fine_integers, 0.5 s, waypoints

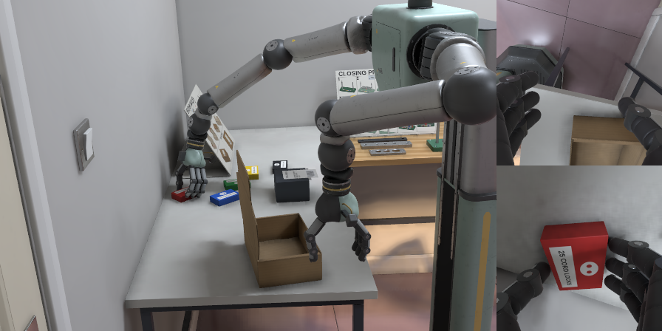R 703 -388 825, 27 21 -94, -59 81 1, 59, tips 0 -41 145, 23 39 146, 0 36 147, -23 35 147. L 367 374 955, 0 0 -100, 100 5 0, 86, tips 0 52 145, 23 -50 147, 0 -51 147, -23 -51 147. Base. Camera 648 1520 1598, -8 -94 -34, -99 10 -6
70284,-38841,82548,-8713,26697,1642,5944,0,-4077,14477,2303,3910,14633,0,3637,14699,-2303,3535,14688,36657,37440,95457,21608,22735,-18,8555,0,5235,14491,2303,-5035,14685,0,-5089,14662,-2303,-5055,14670,0,0,0

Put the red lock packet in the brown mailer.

70317,-38964,82427,-8712,26669,1560,5359,0,-3883,14492,2303,3011,14635,0,3246,14692,-2303,3148,14681,36670,37396,95473,21609,22735,-15,8598,0,5193,14486,2303,-4985,14686,0,-5041,14658,-2303,-5050,14659,0,-1,2
